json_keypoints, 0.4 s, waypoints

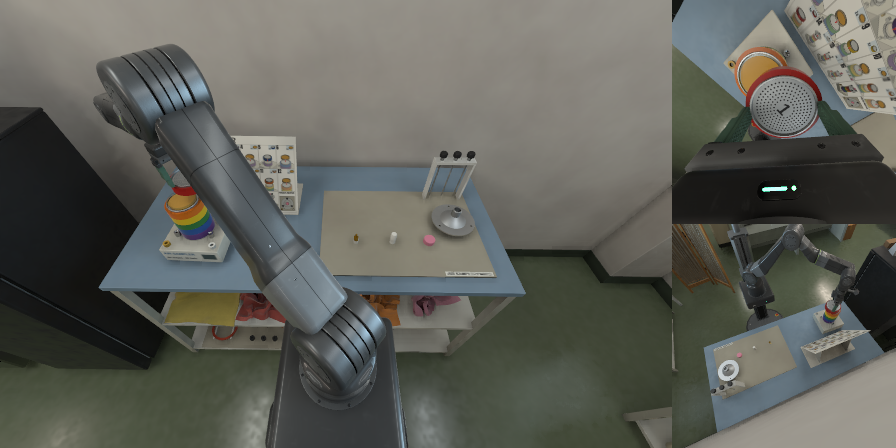R 538 456 1061, 0 0 -100, 81 -58 0, 96. Base. Head 1 49. Camera -90 4 1571, 65 1 -76, 2 -100 0
{"arm": {"points": [537.4, 456.3, 1180.8, 490.6, 489.8, 1060.6, 585.0, 422.6, 1061.0]}, "base": [0.0, 0.0, 0.000], "head": [0.018, 0.859]}

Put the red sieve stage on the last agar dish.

{"arm": {"points": [521.1, 504.1, 1143.2, 477.4, 535.6, 1023.2, 565.4, 473.1, 1023.3]}, "base": [0.0, 0.1, 0.000], "head": [0.016, 0.859]}
